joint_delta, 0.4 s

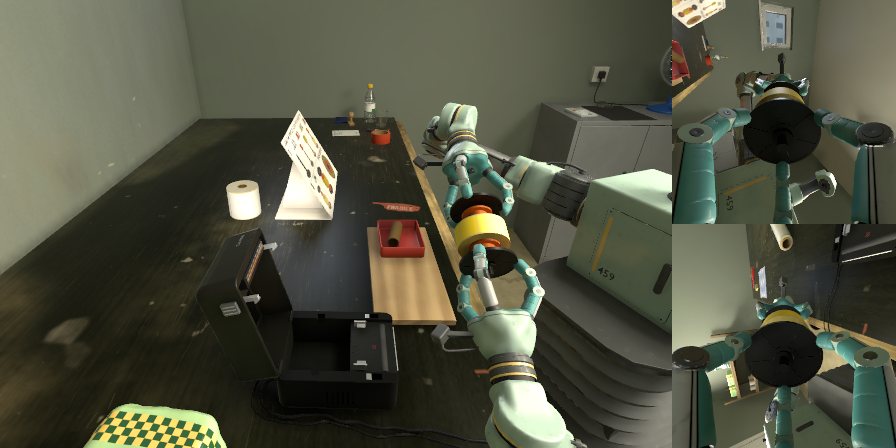R joints 106 72 -70 134 -75 52 17, 376 -133 1128, 35 85 -40, -59 -13 -80, 81, tips 0 -49 146, 42 24 146, -42 25 146. L joints 45 17 -29 100 -58 72 -48, 421 -25 1080, -34 -84 41, 60 14 79, 80, tips 0 46 146, 42 -26 146, -42 -26 146. Torso joints 236. Base. Camera 824 402 1456, -28 -83 -48, -94 33 -1

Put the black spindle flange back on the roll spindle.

R496496498503494489509485t500530493i462479485m538478485 L498498501500502499499485t501473493i460520485m538519486 B500500500
